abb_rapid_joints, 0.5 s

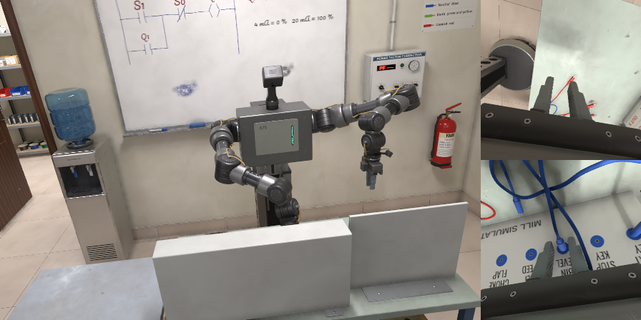R joints 86 4 -102 65 -57 -32 147, 731 -53 104, 62 -1 -78, 2 100 0, 24. L joints 126 55 -124 131 -74 13 72, 400 360 211, 0 0 -100, 100 0 0, 24. Torso joints 738. Base. Camera 1724 -261 960, -92 4 -39, 8 99 -9
T_ROB_R: MoveAbsJ [86.2,3.9,-102.4,64.5,-57.0,-31.5,146.8], vmax, fine, tool0;
T_ROB_R: g_MoveTo 23.6;
T_ROB_L: MoveAbsJ [125.8,54.8,-123.7,131.3,-74.4,12.8,72.3], vmax, fine, tool0;
T_ROB_L: g_MoveTo 24.5;
Set_torso [738.3];
Set_base [0.0,0.0,0.0];

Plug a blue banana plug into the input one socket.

T_ROB_R: MoveAbsJ [92.4,13.1,-96.5,87.1,-75.5,-28.0,163.2], vmax, fine, tool0;
T_ROB_R: g_MoveTo 26.7;
T_ROB_L: MoveAbsJ [125.9,54.7,-123.7,131.1,-74.5,13.0,72.2], vmax, fine, tool0;
Set_torso [737.1];
Set_base [0.2,0.0,0.0];
